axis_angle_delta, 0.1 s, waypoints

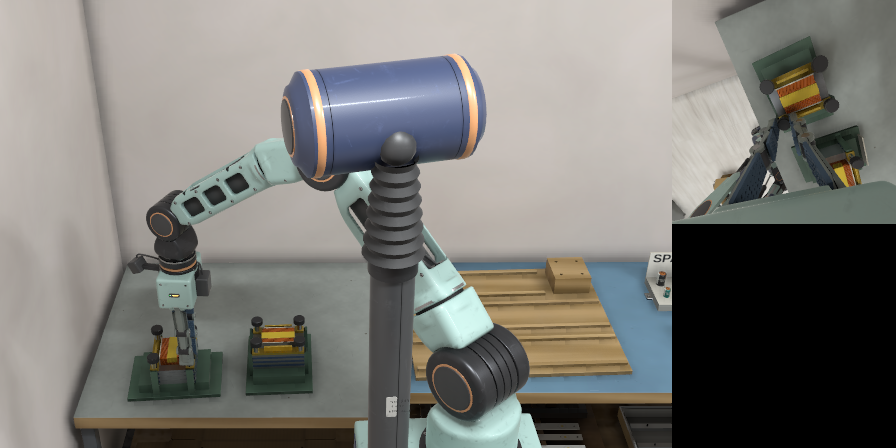R 385 445 98, -1 0 -100, 99 -12 -1, 21. Base. Camera -963 244 1170, 85 -4 -52, -6 -100 -1

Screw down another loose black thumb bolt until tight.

position: 0.2 0.0 0.0; rotation: -0.01 0.00 -1.00 48.1; gripper: 1.2
base: 0.0 0.1 0.0
